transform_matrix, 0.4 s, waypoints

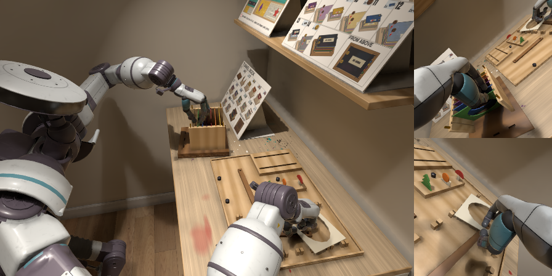R 837 -208 27, 4 2 -100, 96 26 4, 0, tips 24 42 133, 28 69 136, 9 54 86. L 598 335 169, 10 2 -100, -98 19 -9, 9, tips 22 -43 153, 29 -72 154, 6 -73 154. Base. Camera 501 -715 746, 11 83 -54, 99 -16 -5
right matrix: -0.262 0.964 0.037 0.837 0.965 0.262 0.017 -0.208 0.006 0.040 -0.999 0.027; gripper: 0.000; thumb: 0.024 0.042 0.133; index: 0.028 0.069 0.136; middle: 0.009 0.054 0.086
left matrix: -0.189 -0.977 0.096 0.598 -0.981 0.192 0.019 0.335 -0.037 -0.091 -0.995 0.169; gripper: 0.009; thumb: 0.022 -0.043 0.153; index: 0.029 -0.072 0.154; middle: 0.006 -0.073 0.154
base: 0.000 0.000 0.000

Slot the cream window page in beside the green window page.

right matrix: -0.262 0.964 0.036 0.837 0.965 0.262 0.017 -0.208 0.007 0.039 -0.999 0.039; thumb: 0.025 0.046 0.132; index: 0.028 0.064 0.134
left matrix: -0.189 -0.977 0.096 0.599 -0.981 0.192 0.019 0.334 -0.037 -0.091 -0.995 0.192; gripper: 0.013; thumb: 0.022 -0.040 0.153; index: 0.029 -0.075 0.154; middle: 0.006 -0.076 0.154
